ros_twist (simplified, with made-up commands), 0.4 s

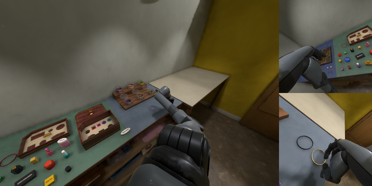R 211 -827 47, 2 4 -100, -43 -90 -4, 4, tips 18 32 108, 25 60 108, 6 44 75, -13 41 67. L 537 273 383, 0 0 -100, -100 0 0, 96, tips 17 13 122, 29 -106 123, 6 -107 125, -18 -107 121. Base. Head -60 33. Camera 95 -77 644, 42 -73 -55, -87 -50 0

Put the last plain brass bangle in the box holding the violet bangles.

right_twist: {linear: {x: -0.005, y: -0.014, z: -0.049}, angular: {x: -0.08, y: 0.01, z: -0.15}}
right_gripper: {position: 0.004}
right_thumb: {thumb_x: 0.000, thumb_y: 0.000, thumb_z: 0.000}
right_index: {index_x: 0.000, index_y: 0.000, index_z: 0.000}
right_middle: {middle_x: 0.000, middle_y: 0.000, middle_z: 0.000}
right_ring: {ring_x: 0.000, ring_y: 0.000, ring_z: 0.000}
left_twist: {linear: {x: 0.000, y: 0.000, z: 0.000}, angular: {x: 0.00, y: 0.00, z: 0.00}}
left_gripper: {position: 0.096}
left_thumb: {thumb_x: 0.000, thumb_y: 0.000, thumb_z: 0.000}
left_index: {index_x: 0.000, index_y: 0.000, index_z: 0.000}
left_middle: {middle_x: 0.000, middle_y: 0.000, middle_z: 0.000}
left_ring: {ring_x: 0.000, ring_y: 0.000, ring_z: 0.000}
cmd_vel: {linear: {x: 0.000, y: 0.000}, angular: {z: 0.000}}
head: {pan: 0.00, tilt: 0.00}
